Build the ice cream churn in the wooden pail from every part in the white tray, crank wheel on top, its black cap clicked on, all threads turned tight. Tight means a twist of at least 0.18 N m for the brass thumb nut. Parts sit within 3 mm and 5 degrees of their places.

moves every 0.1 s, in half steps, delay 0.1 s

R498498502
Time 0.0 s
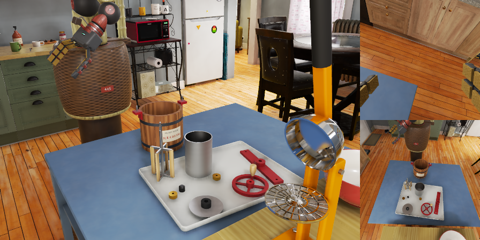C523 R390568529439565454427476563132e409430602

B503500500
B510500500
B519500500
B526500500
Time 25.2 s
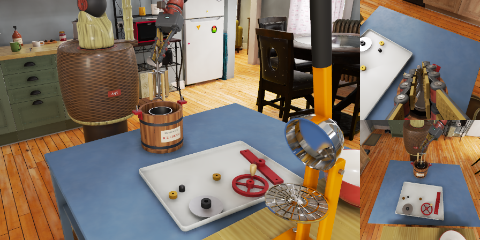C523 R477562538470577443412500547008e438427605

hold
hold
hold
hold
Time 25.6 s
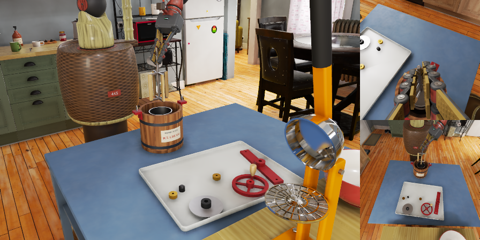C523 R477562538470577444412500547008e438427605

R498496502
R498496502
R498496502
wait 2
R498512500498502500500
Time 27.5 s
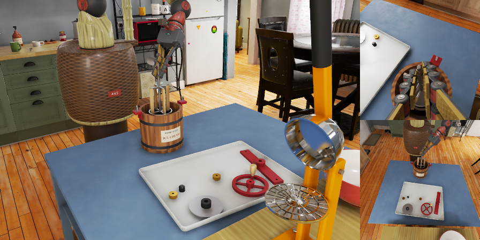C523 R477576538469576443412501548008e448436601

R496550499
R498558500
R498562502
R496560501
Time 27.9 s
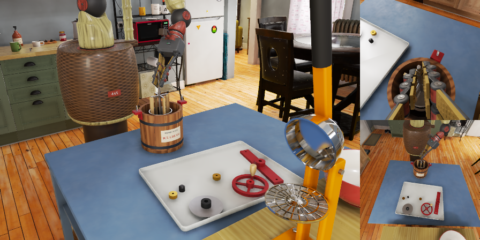C523 R477590538469576443412500548008e455444597

R495558503
R495554503
R496542501
R498530502
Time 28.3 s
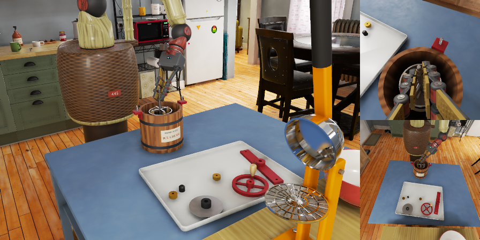C523 R477601538469576443412500548008e461453595

R498520502
R496514501
R496506501
hold
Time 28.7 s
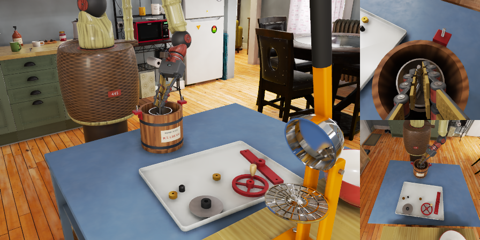C523 R477606538469576443412501548008e462456594

hold
R498502502502500500518
hold
R496502501
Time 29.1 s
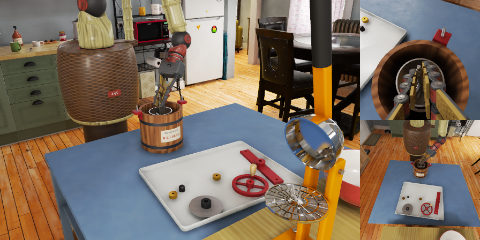C523 R477606538469576443412500548008e463456594

hold
hold
hold
hold
hold
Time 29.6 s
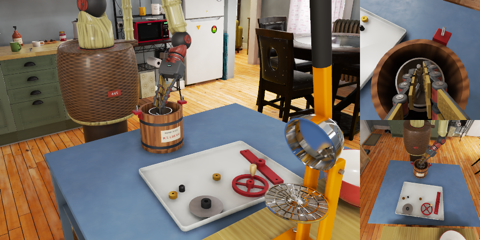C523 R477606538469576443412500548017e463457594

hold
hold
hold
hold
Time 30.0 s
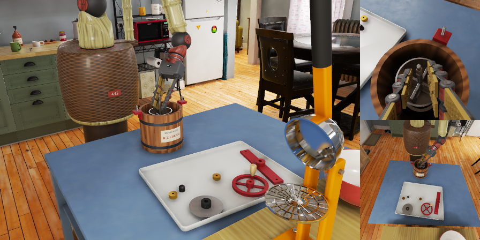C523 R477606538469576443412500548027e463456594

R498476500
R498454500
R498434502
R496426501500500500523
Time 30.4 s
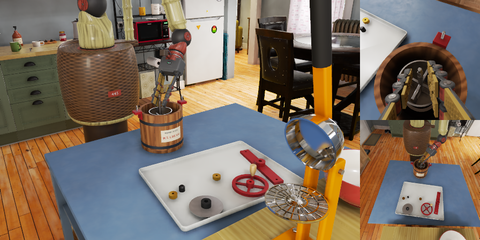C523 R477600538469577443412500548027e459450596

R498426500
R499434494
R508454473500500500500
R517478448500498500500
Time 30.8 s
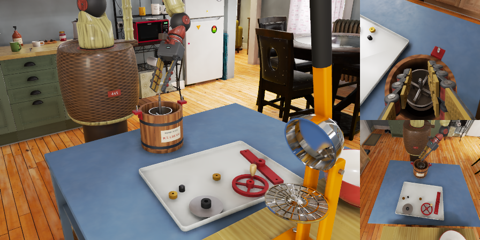C523 R477586537470577443412500548034e452441597

R528502424502494500500
R533520411504488499500
R534530405504486499500
R532536407504484499500
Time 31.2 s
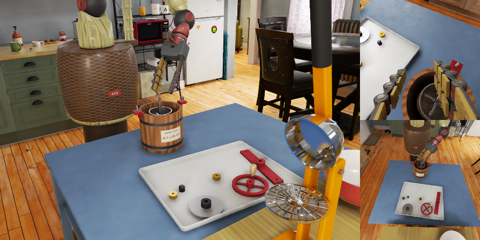C523 R484588520473578444409499542050e456446587

R531538408505484497500
R531538410505484497500
R531540410503484496500
R531544410503484496500
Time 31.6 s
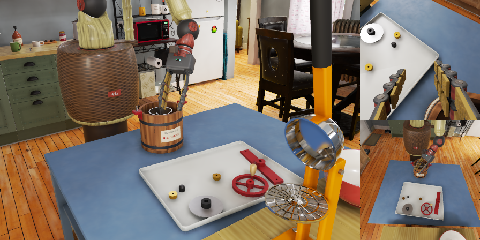C523 R491597499479581445405498532049e459456573

R531546410503484496500
R533544411503482496500
R533546411503482496500
R531546410503484496500
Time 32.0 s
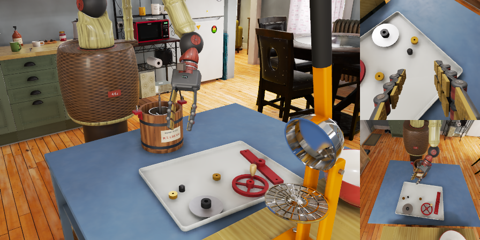C523 R498607479486583446402498521050e462468560

R530546412501484496500
R532546413501482496500
R532548413501482496500
R532546413501484496500
